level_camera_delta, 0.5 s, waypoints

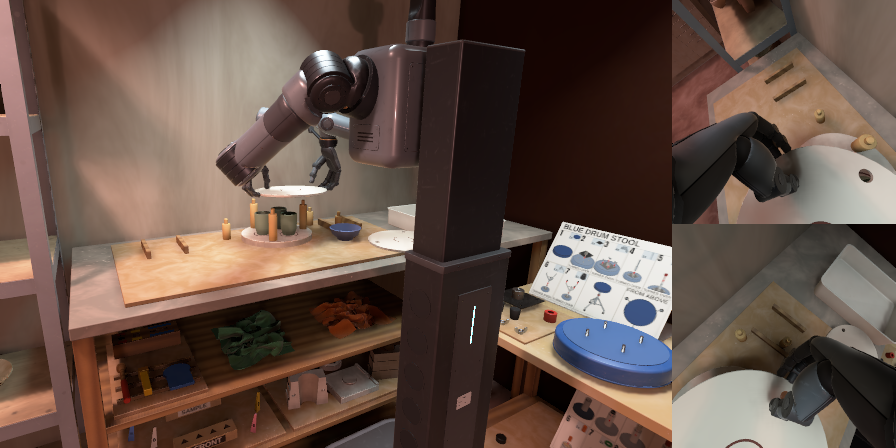R -61 237 1485, -51 83 -24, 69 56 46, 31, tips 16 23 123, 26 70 125, 6 71 124, -15 71 121. L -245 238 1359, 27 92 29, 76 -39 52, 32, tips 17 -22 124, 26 -71 125, 6 -71 124, -15 -71 121. Base. Camera 1240, 1 25 97, 100 -2 0

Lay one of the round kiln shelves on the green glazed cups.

R470501500499501503485t500500500i500498500m500474490r500500500 L490503517502502498485t500500500i500503499m500528488r500500501
